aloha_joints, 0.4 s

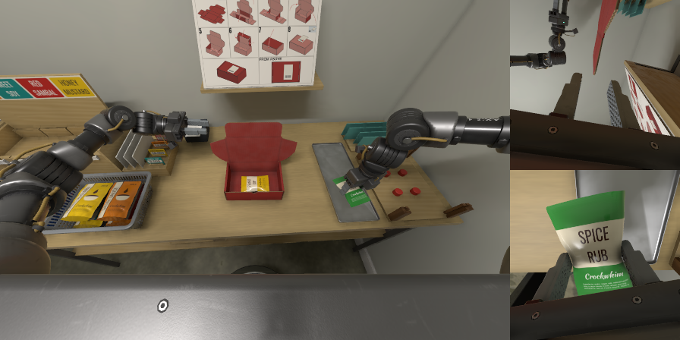R joints 97 52 -118 116 -68 -7 -44, 439 -364 974, 1 -1 -100, 27 -96 1, 62. L joints 61 42 -60 70 -49 54 39, 609 182 1127, 1 -100 -8, 100 1 1, 34. Torso joints 848. Base. Head 0 54. Camera 123 -1 1534, 59 0 -81, 0 -100 0
[1.067, 0.729, -1.048, 1.219, -0.848, 0.946, 0.674, 0.31, 1.693, 0.916, -2.058, 2.028, -1.189, -0.115, -0.769, 0.57, 0.848, 0.000, 0.000, 0.000, -0.001, 0.943]

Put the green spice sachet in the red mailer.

[1.067, 0.729, -1.049, 1.217, -0.848, 0.948, 0.673, 0.31, 1.672, 0.580, -1.994, 2.015, -1.206, -0.102, -0.826, 0.56, 0.848, 0.000, 0.000, 0.000, -0.001, 0.943]
